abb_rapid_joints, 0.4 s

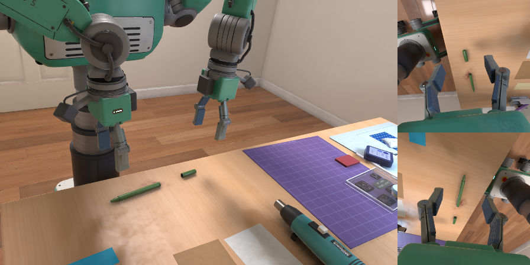R joints 124 24 52 114 -67 -56 -17, 434 -130 872, 0 5 -100, -100 1 0, 70. L joints 136 9 35 113 -42 -38 -34, 436 109 874, 0 -10 -100, 100 -1 0, 70. Torso joints 229. Camera 916 -345 1213, -66 58 -47, 61 78 11
T_ROB_R: MoveAbsJ [123.6,23.8,51.8,113.8,-66.9,-56.4,-16.5], vmax, fine, tool0;
T_ROB_R: g_MoveTo 70.1;
T_ROB_L: MoveAbsJ [136.3,9.2,35.1,112.7,-42.5,-37.8,-33.9], vmax, fine, tool0;
T_ROB_L: g_MoveTo 69.7;
Set_torso [228.7];

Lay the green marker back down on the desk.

Stop;
